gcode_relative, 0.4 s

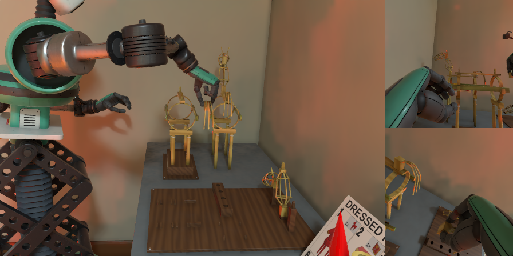R 539 -156 310, 10 10 -99, 93 -35 6, 5, tips 15 31 124, 16 58 126, 7 44 64, -9 41 57, -20 39 54. L 337 238 220, 60 -73 -33, -65 -20 -74, 13, tips 15 -33 124, 21 -61 125, 4 -61 125, -12 -62 122, -28 -63 109. Base. Camera 42 -1172 524, 39 88 -26, 92 -39 4

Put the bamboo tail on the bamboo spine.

T1 G91 G1 X-25.2 Y81.2 Z36.9 A-0.4 B0.6 C0.4 S0.0
T2 G91 G1 X0.0 Y0.0 Z0.0 A0.0 B0.0 C0.0 S13.4
